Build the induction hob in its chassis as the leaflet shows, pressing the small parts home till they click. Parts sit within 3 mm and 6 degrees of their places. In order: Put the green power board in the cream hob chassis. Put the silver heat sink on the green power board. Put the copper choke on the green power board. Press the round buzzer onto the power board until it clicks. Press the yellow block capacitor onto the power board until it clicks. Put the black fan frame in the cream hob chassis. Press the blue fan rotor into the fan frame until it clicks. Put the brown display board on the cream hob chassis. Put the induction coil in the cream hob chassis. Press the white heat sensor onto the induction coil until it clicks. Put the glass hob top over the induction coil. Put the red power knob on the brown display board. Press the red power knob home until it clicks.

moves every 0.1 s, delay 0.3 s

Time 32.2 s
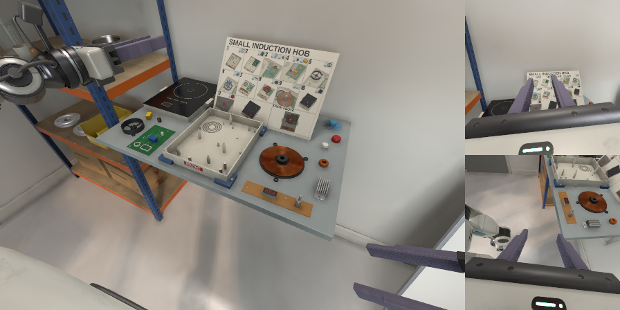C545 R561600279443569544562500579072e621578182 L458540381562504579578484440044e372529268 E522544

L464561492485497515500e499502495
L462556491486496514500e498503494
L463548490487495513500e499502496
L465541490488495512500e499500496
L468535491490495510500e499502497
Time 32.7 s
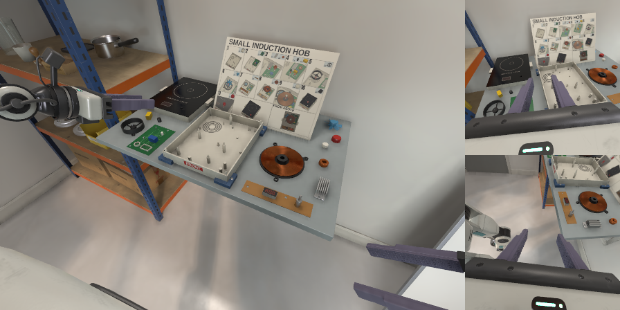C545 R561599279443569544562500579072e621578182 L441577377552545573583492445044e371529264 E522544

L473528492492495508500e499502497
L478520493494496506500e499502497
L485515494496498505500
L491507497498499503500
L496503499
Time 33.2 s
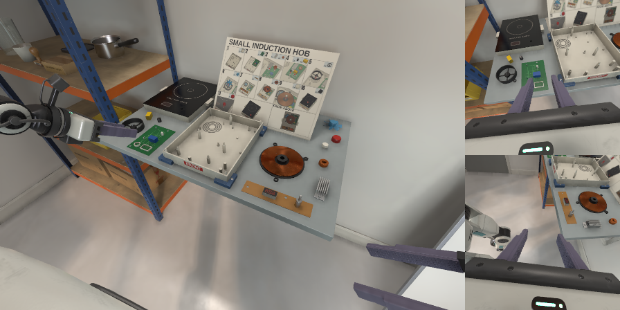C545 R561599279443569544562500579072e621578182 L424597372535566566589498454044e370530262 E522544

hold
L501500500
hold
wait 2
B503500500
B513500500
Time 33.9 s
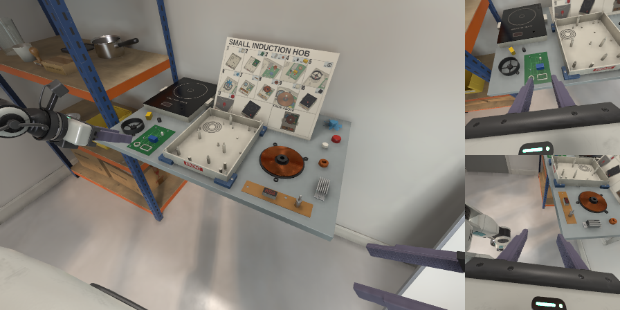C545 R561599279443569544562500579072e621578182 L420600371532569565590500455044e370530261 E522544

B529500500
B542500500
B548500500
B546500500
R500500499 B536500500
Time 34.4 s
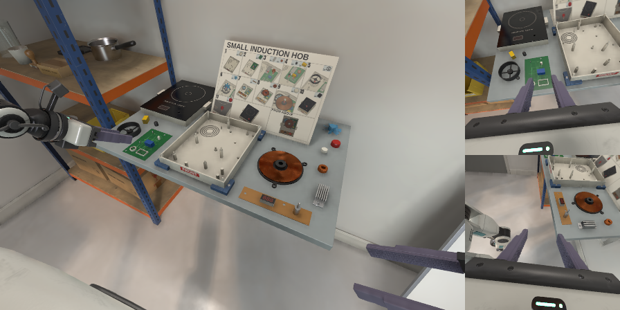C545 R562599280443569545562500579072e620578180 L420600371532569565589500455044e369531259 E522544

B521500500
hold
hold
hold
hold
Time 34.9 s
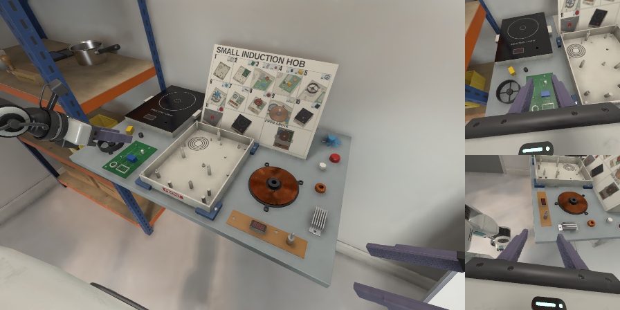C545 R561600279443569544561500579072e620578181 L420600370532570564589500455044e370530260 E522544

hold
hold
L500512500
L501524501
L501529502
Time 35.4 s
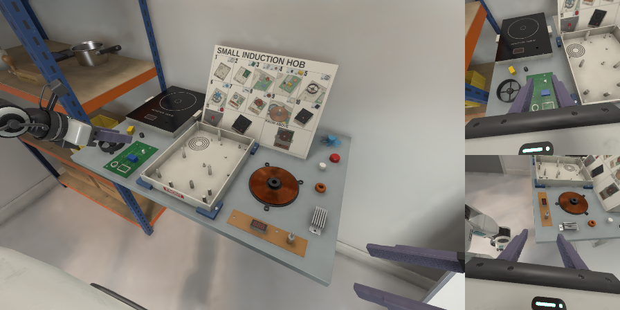C545 R562600279443569544562500579072e621578182 L420600371532569565589500455044e370530261 E522544

L500529502500499500500
L500526501
L500521500
L500519499
L500517500
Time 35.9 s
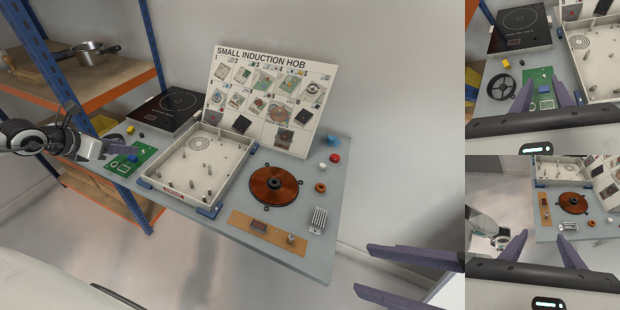C545 R562600279443569544562500579072e621578182 L421613371532569565590500456044e371532266 E522544

L500511500
hold
hold
L500500500
L500500500500500500460
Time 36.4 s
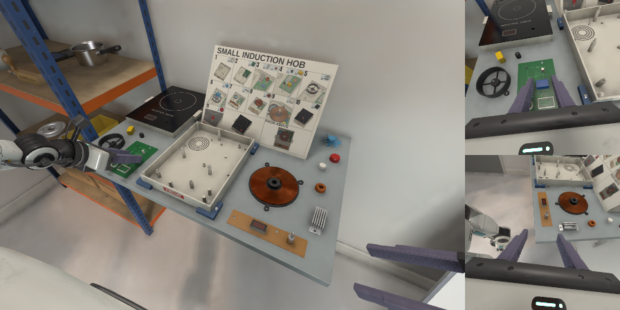C545 R562600279443569544562500579072e621578182 L421621371532569565590500456044e372534270 E522544

L500500500500500500460
L500500500500500500460
hold
L500500500500500500462
hold
L500498500
L502489500
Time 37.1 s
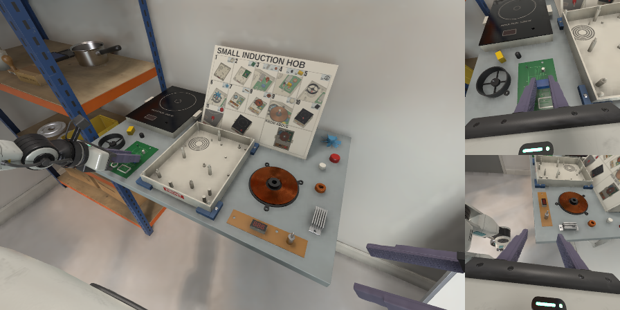C545 R562600279443569544562500579072e621578182 L421621371532569565590500456029e372534270 E522544

L507479500
L521475500
L534476500
L544481501
L548487501
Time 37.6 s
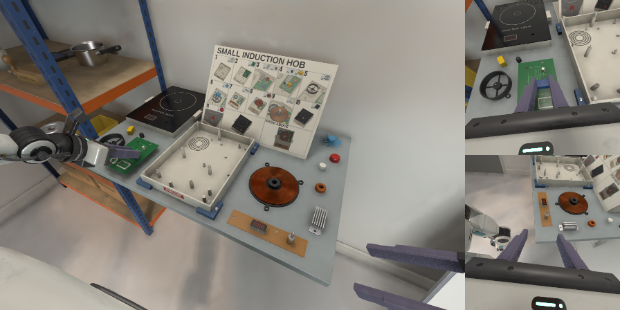C545 R562600279443569544562500579072e621578182 L423616371531569565590500456029e372533268 E522544

L549491500
L549492500
L549492500
L550491500
L549491500
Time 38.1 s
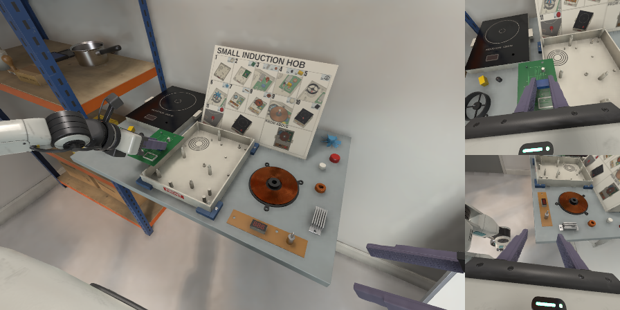C545 R562600279443569544562500579072e621578182 L448607371531569565590500456029e375537276 E522544

L549491499e525509533
L549492499e528507533
L549492500e531508532
L548496500e536509531
L546502500e535510527
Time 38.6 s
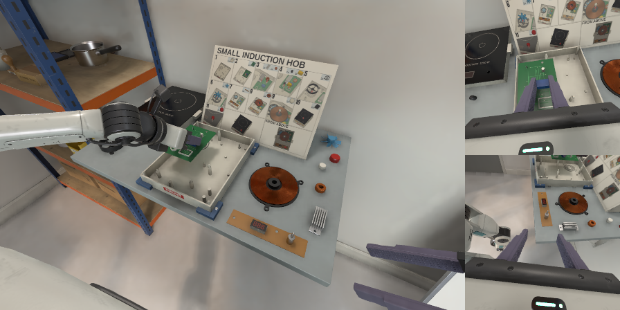C545 R562600279443569544562500579072e621578182 L476602371532569565590500456029e386544294 E522544

L535519500e530514519
L523533499
L510533499
L502525499500501499500
L500513499
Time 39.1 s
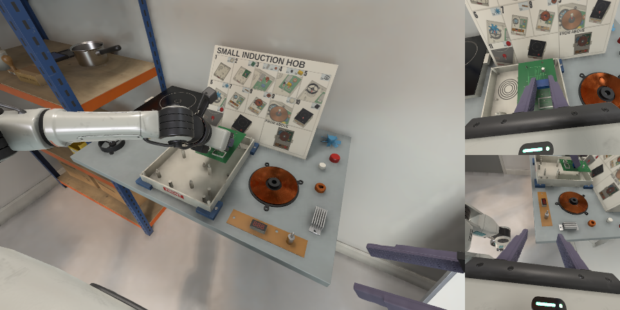C545 R561599279443569544562500579072e621578182 L499606372531570565590500456029e404549310 E522544

hold
hold
hold
hold
L499503501500500501500
L499506501
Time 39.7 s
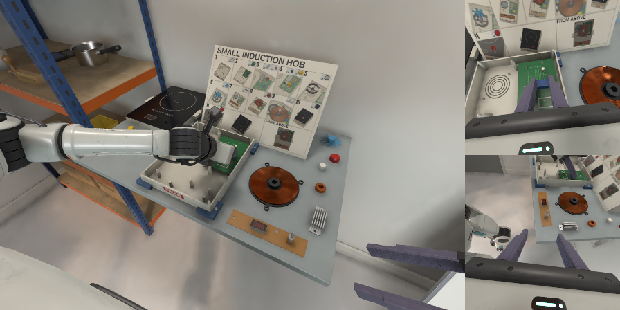C545 R562599279443569544562500579072e621578182 L501615371532569564590500455029e407555310 E522544

L499509500
L500509499
hold
L500501500
hold
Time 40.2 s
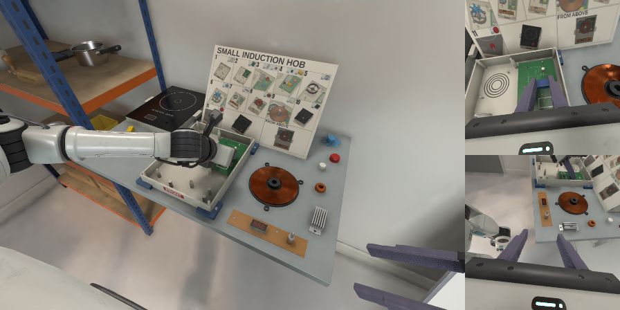C545 R562599279443569544562500579072e621578182 L500618372532570564590500456029e408556310 E522544

hold
L500501500500500500513
hold
hold
hold
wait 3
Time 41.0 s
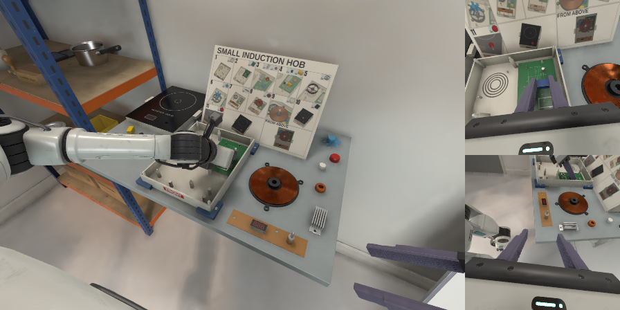C545 R562599279443569544562500579072e621578182 L501619371532569564590500455037e408556310 E522544

hold
R501500501 L499489500
R501500503 L498477501
L492467503500499500500e493482500
L484462505
L473466508500499500500
L464475511
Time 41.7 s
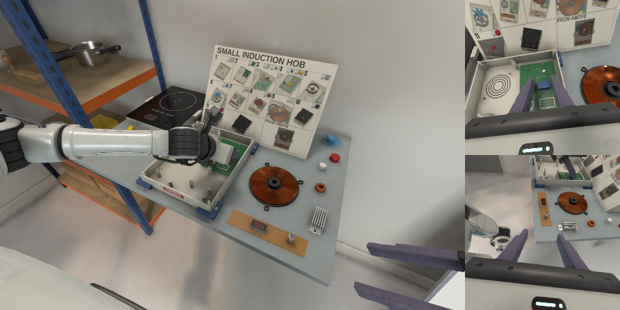C545 R562599280443569544562500579072e621578183 L500614372532569565589500455042e407555310 E522544

L458485513500498500500
L455494514
L454499515500498500500
L454501514500498500500
L453502514500498500500
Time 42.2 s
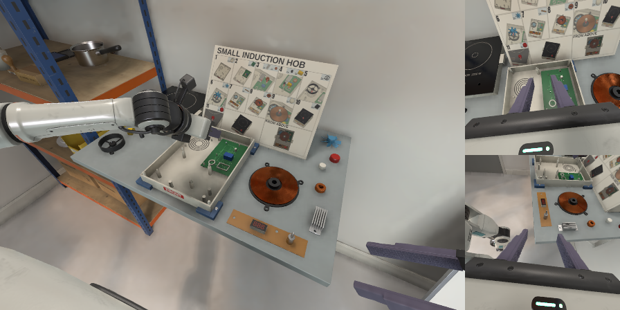C545 R562599280443569544562500579072e621578183 L484599376530569565591500458042e394545303 E522544

L453502514500498500500
L454502514500498500500
L455502514500498501500
L461501512500498501500
L470501510500498500500
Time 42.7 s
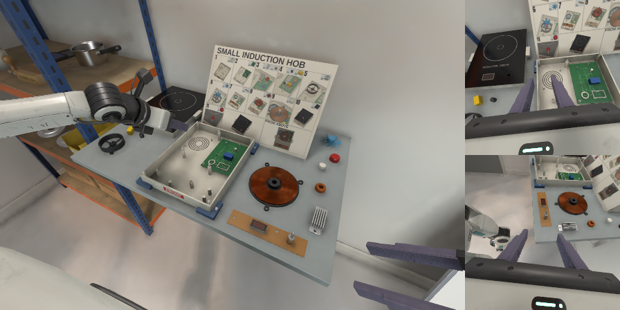C545 R562599280443569544562500579072e621578183 L458599384528569566592500461042e383542290 E522544

L483501506
L495500502
hold
L500500499
B501500501
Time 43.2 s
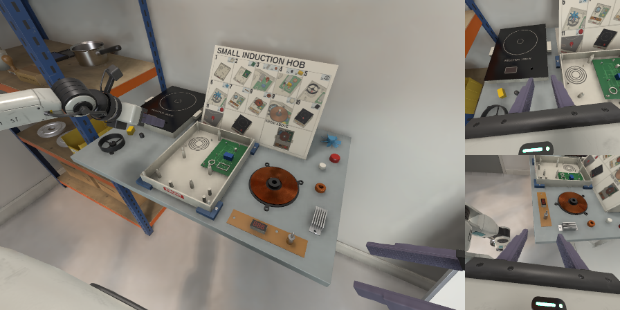C545 R562599280443569544562500579072e621578183 L440600390526569567593500464042e379540284 E522544

B509500508
B524500521
L500502502 B539501534
L500503502 B547502542
L499501501 B547502542
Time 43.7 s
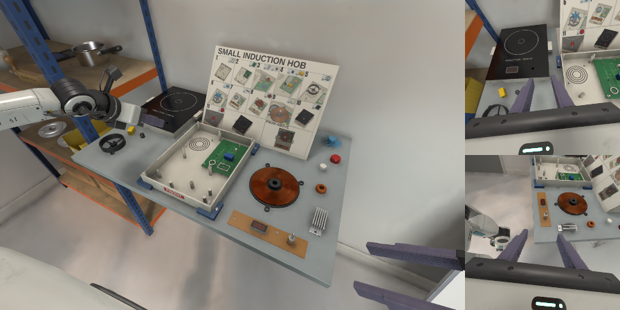C545 R562599280443569545562500579072e621579183 L439599390526569567593500464042e379540285 E522544

R499499500 B540501535
B526501523
B510501509
L500498498
R500499498
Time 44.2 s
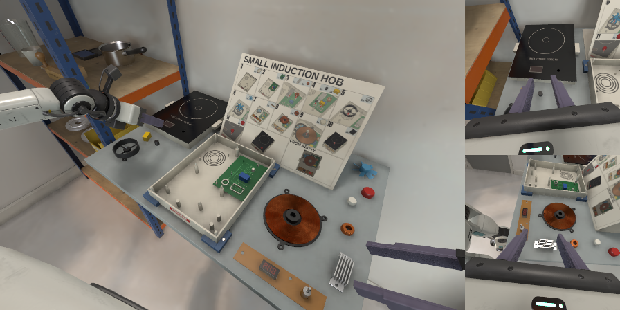C545 R562599280443570544562500579072e621578182 L439600389526570567593500464042e378539284 E522544

hold
L501501501
hold
hold
E498502
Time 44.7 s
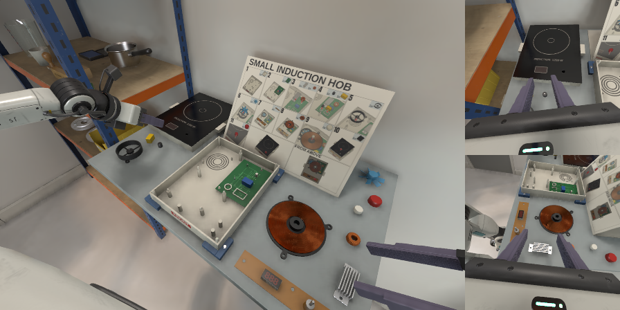C545 R562599280443569544562500579072e621578183 L439599390526569567593500464042e379540284 E522544

E487515
E473530
E468535
hold
hold
hold
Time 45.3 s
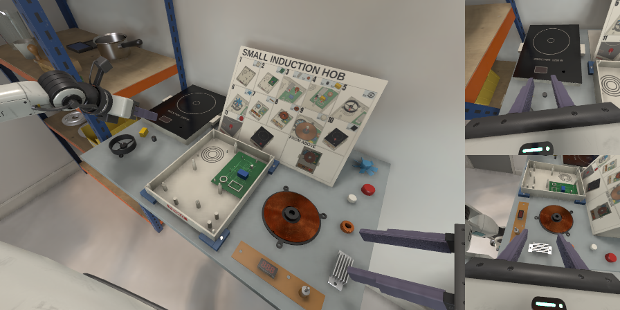C548 R559598283441569542558500582072e623577189 L432598387523569568595500468042e376538279 E519547

hold
hold
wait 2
R500514501 L500500500500500500492
R500529502
R500535502
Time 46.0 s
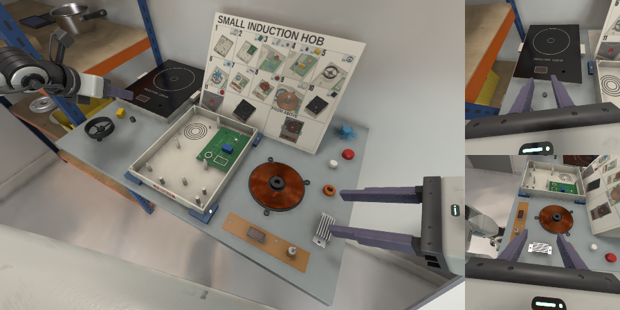C553 R555596289438569537551500586072e626575200 L419596382517569570597500476042e373537270 E515552

R500534501500499500500
R500529501
R500523501
R500513500
hold
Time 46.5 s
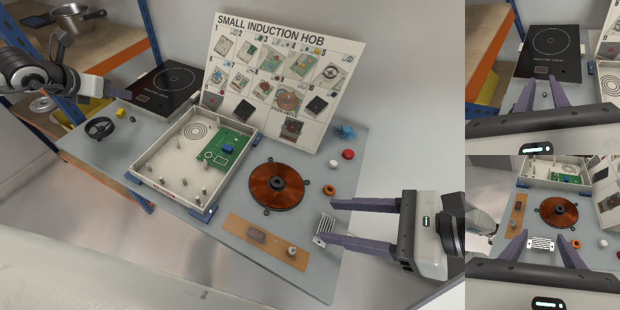C553 R555610290437569536550500586072e622580196 L419596382517569570597500476034e373537270 E515552

hold
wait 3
R500499499
hold
hold
hold
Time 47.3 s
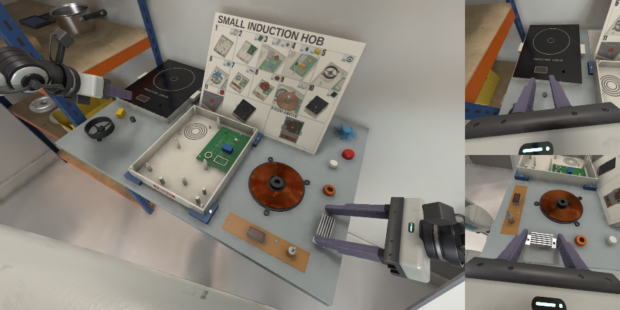C553 R555617290438569536550500586072e620581195 L419596382517569570597500476034e373537270 E515552

R500500500500500500460
R500500500500500500460
R500500500500500500460
R500500500500500500460
R500500500500500500490
R500500500500500500490
R499494501500500500490
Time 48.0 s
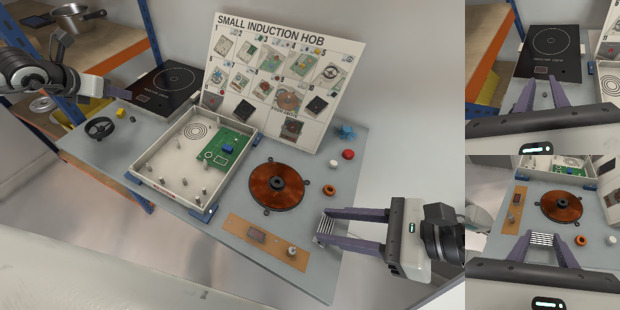C553 R555616290438569536550500586053e620581195 L419596382517569570597500476034e373537270 E515552

R498483503
R491475510
R481472521
R472476530
R468485535e481520556
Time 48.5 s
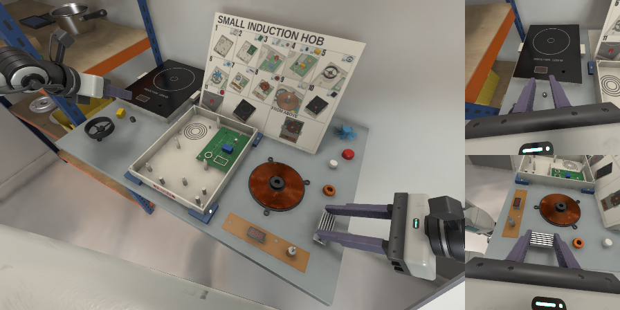C553 R554612291438569536550500586053e621581196 L419596382517569570597500476034e373537270 E515552

R466493537e474519553
R465497538501499500500
R465498538
R465498538
R465498538
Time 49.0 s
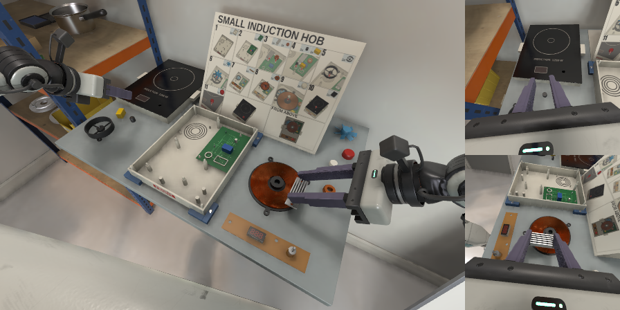C553 R537603308437570535550500587053e614589223 L419596382517570570597500476034e373537270 E515552

R466499538
R466499538
R465499538501500501500
R465500538e465492532
R466500538501500500500e464489530
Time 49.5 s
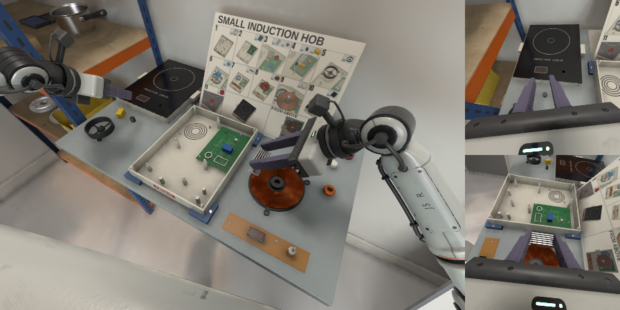C553 R517602329437570535549500587053e598590248 L419596382517570570597500476034e373537270 E515552

R467503537
R468510536
R475515529500500501500
R486519517
R496517507
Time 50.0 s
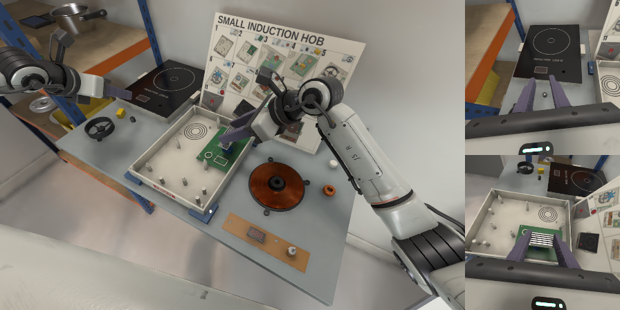C553 R498603350437570534548500588053e579584266 L419596382517569570597500476034e373537270 E515552

R500509502
hold
hold
R501503501
R502507501501500501500
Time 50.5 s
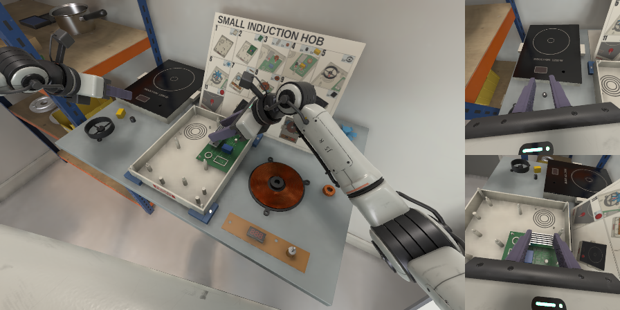C553 R492610357437569534548500588053e571581270 L419597382517569570597500476034e373537270 E515552

R501509501
R500509500
R500506500
hold
hold
R500501500500501499510
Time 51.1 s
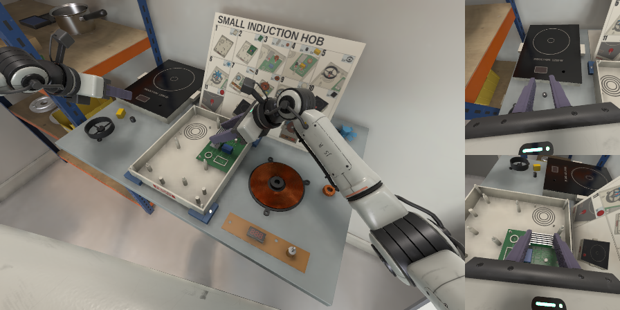C553 R492613357436569535548500588053e571583269 L419597382517569570597500476034e373537270 E515552

hold
hold
R500501500
hold
hold
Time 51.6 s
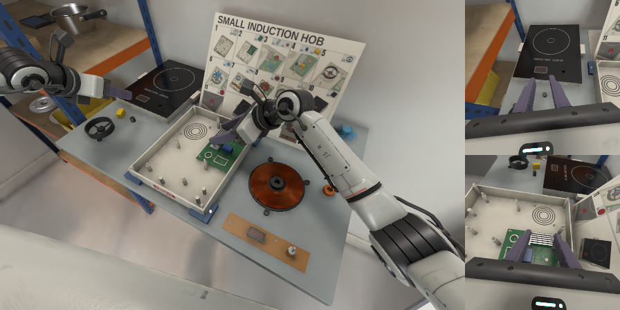C553 R492614357437569535549500587064e571583269 L419597382517569570597500476034e373537270 E515552

R502489499
R506478497
R518474490501502501500e516503494
R530477482501503502500e526510485
R538487477501504502500e532514478
R541496475501504502500e534515472
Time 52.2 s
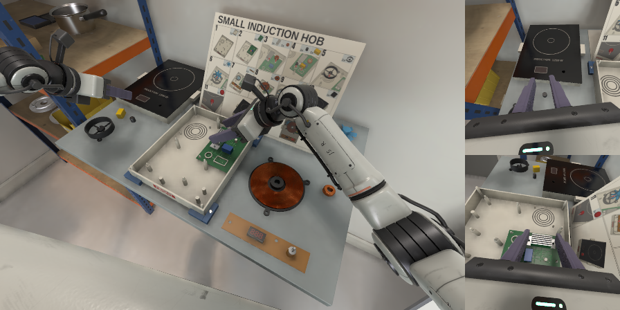C553 R493609356437569535549500587063e572582269 L419597382517569570597500476034e373537270 E515552

R543501475501504502500e533514467
R543504475501504502500e532512465
R542506474501504502500e531510463
R543506474501504502500e529507461
R543505475501504502500e527504459
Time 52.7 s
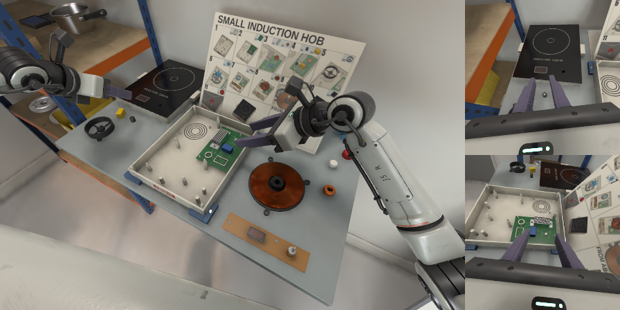C553 R514602344438566542556499583063e589589256 L419596382517569570597500476034e373537270 E515552

R543505475501504502500
R542505475501504502500
R542505475501504502500
R543505475501504502500
R542504476501504502500e517490457
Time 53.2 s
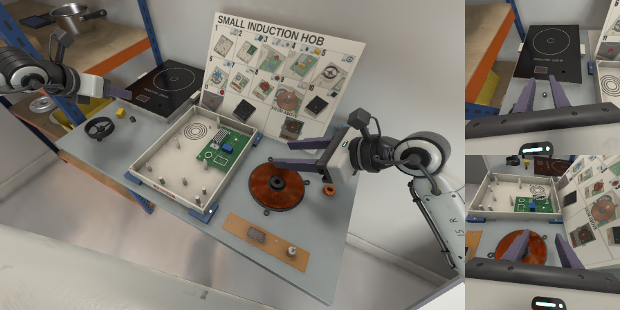C553 R538605330439562549562499578063e606592233 L419596382517569570597500476034e373537270 E515552

R536504479500504501500
R528504484500503501500
R515502491
hold
hold
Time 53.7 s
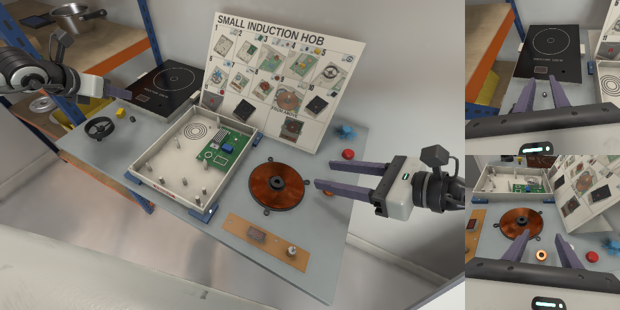C553 R561607317441559555568500573063e617587209 L419596382517569570597500476034e372537270 E515552

R500500501
R501502500500500500484
R500512500
R500522500
R500524500
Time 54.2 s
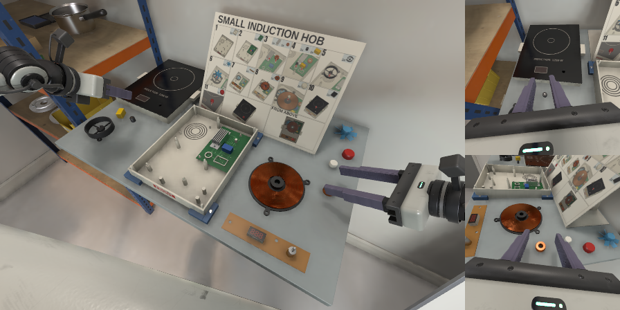C553 R565608315442559556569500572063e618586205 L419596382517569570597500476034e373537270 E515552

R500520500
R500512500
hold
hold
hold
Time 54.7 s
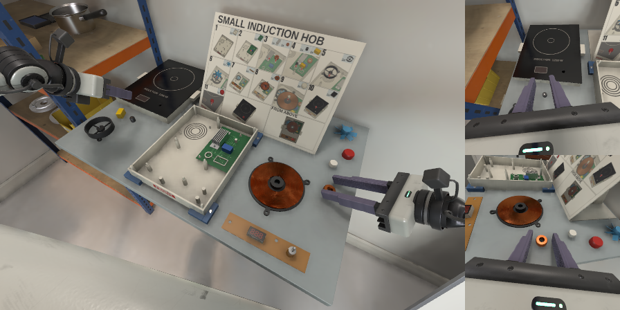C553 R565618315441559556569500572047e616588203 L419596382517569570597500476034e373537270 E515552

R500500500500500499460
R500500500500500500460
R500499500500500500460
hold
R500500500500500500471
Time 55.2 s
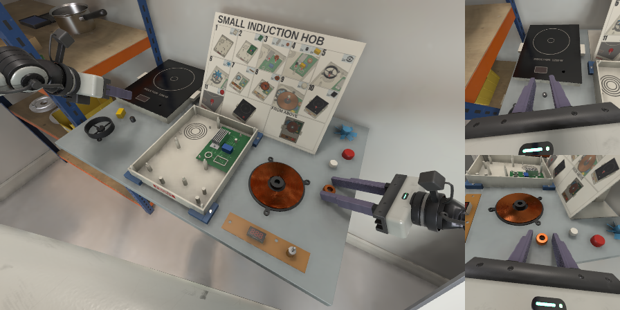C553 R565619315442559556569500572047e615588203 L419596382517569570597500476034e373537270 E515552

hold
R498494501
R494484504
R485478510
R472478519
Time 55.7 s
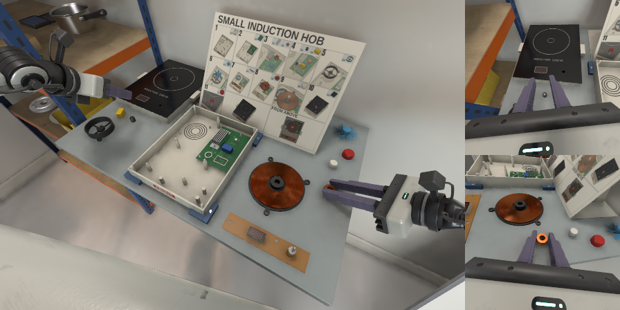C553 R565618315442559556569500572028e616588203 L419596382517569570597500476034e373537270 E515552

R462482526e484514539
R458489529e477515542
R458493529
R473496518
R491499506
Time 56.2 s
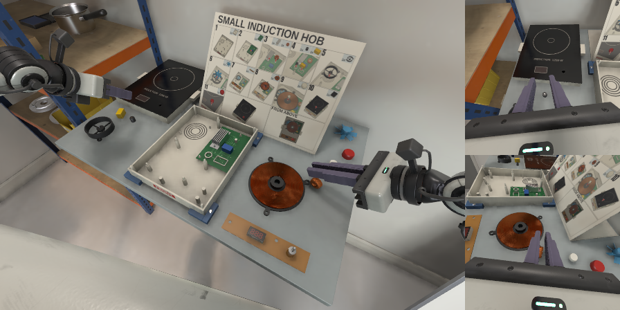C553 R551608324442559556569500572001e613591216 L419596382517570570597500476034e373537270 E515552

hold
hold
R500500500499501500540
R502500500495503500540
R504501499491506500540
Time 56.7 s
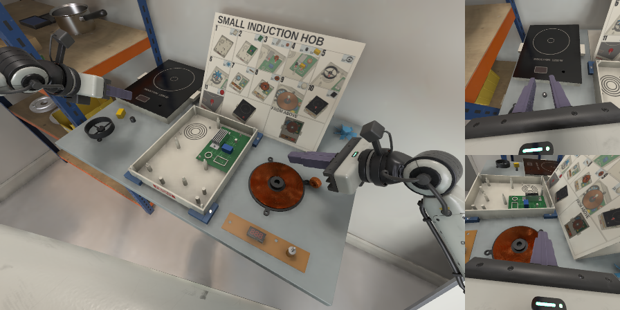C553 R541607331442559556569500572000e606595228 L419596382517569570597500476034e372537270 E515552

R506502498488509500540
R506501498487510500527
R506501498486510500500
R506501497485511500500
R506501497485511500500
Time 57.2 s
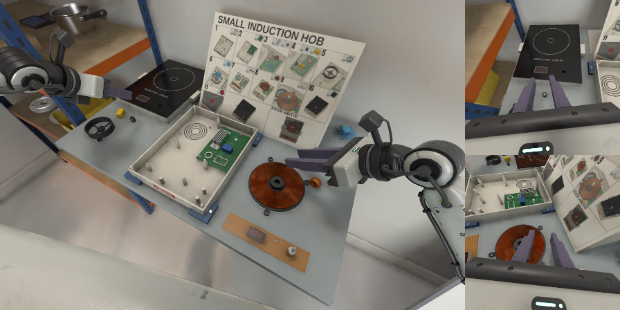C553 R543607330448567553577510563046e605594231 L419597382517569570597500476034e373537270 E515552

R506501497485510500500
R506501497485510501500
R506501497486510501500
R506501496486510500500
R506500496485510500500
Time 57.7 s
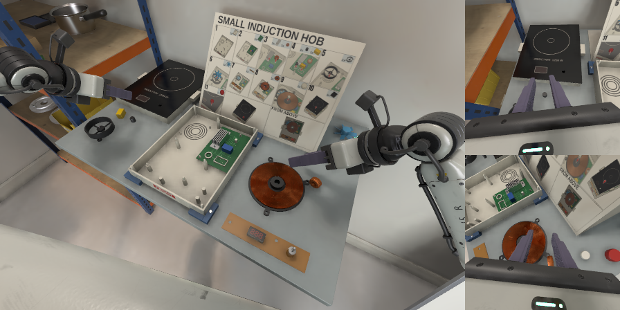C553 R547608328457580541587526541046e604591240 L419597382517569570597500476034e373537270 E515552

R505500497485510500500
R505500497486510500500
R505500496486511500500e502486515
R505500496485511500500e507482514
R506500496485510500500e506482514
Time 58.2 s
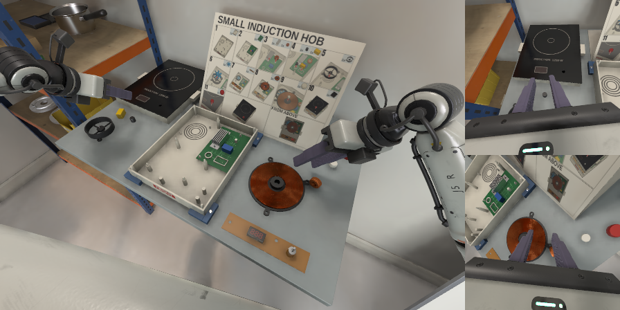C553 R550608327463590525593534514046e601587250 L419597382517569570597500476034e373537270 E515552

R505499496486510500500e505483513
R505499496486510500500e504483512
R505499496486510500500e503483511
R505499496486511500500e503483511
R505499496485511500500e502484510
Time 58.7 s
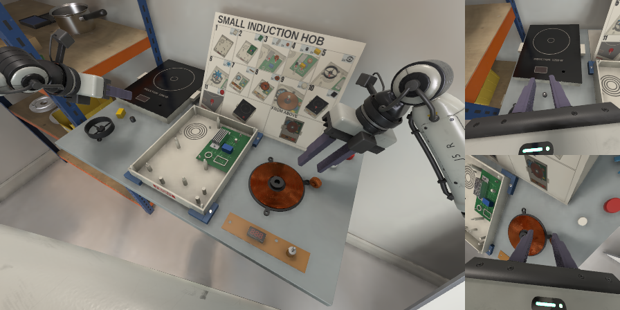C553 R553608324466594506593534485046e603578258 L419596382517570570597500476034e373537270 E515552

R504499496485510501500e501484510
R503499496486510501500e501485509
R504499496486510500500e500486508
R504499496486510500500e499486509
R504499497486510500500e498486509
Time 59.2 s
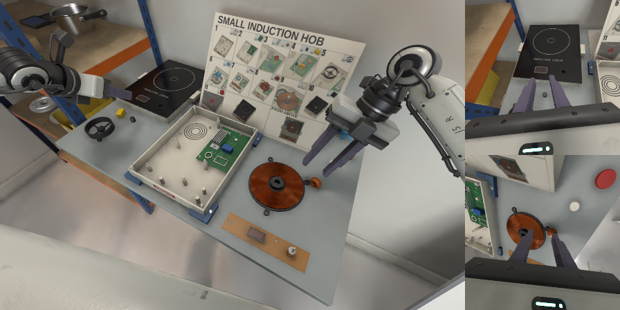C553 R555607322465593486587527458046e604569264 L419597382517569570597500476034e373537270 E515552

R504500497486511500500e497488508
R504500497486511500500e496488508
R504501496486510501500e496488508
R503504497488508501500e496490507
R502507498491507500500e496494506
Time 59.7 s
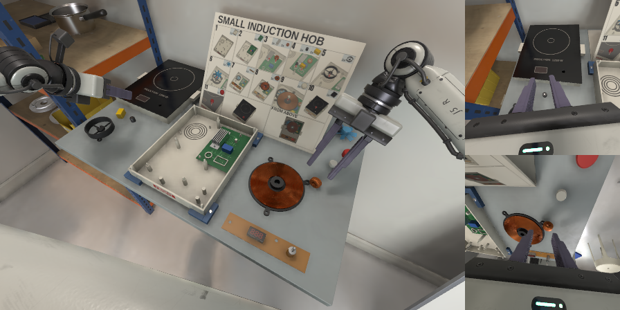C553 R557607320460586469576512436046e603561269 L419596382517569570597500476034e373537270 E515552

R501505499495504499500e497498503
Re499499501
R500500500500500500500
hold
R500502500
